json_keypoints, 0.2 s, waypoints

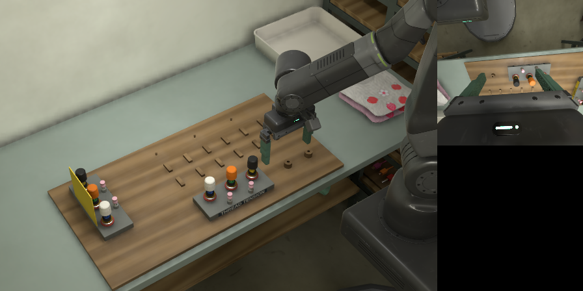R 307 197 994, 0 -1 -100, 0 100 -1, 110. Base. Camera -524 936 2091, 59 -39 -70, -55 -83 0
{"arm": {"points": [307.2, 197.3, 1113.8, 307.5, 131.7, 994.1, 307.1, 261.7, 993.5]}, "base": [0.0, 0.0, 0.000]}

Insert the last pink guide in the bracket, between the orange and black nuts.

{"done": true}
